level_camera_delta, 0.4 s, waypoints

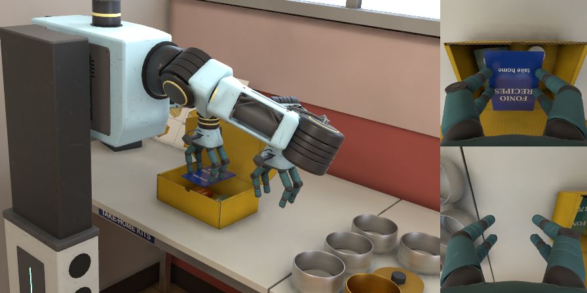R 170 606 1315, 0 100 0, -74 0 67, 58, tips 19 -37 131, 19 37 131, -19 37 131, -19 -37 131. L -6 625 1490, -1 100 0, -73 -1 68, 66, tips 19 42 131, 19 -41 131, -19 -41 131, -19 41 131. Base. Camera 1520, 2 35 94, 100 -6 0

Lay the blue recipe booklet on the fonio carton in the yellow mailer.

R500500500500500500501t500500500i500500500m500501500r500500500 L526562479499499499485t500494500i500510499m500511499r500490499 B500500500
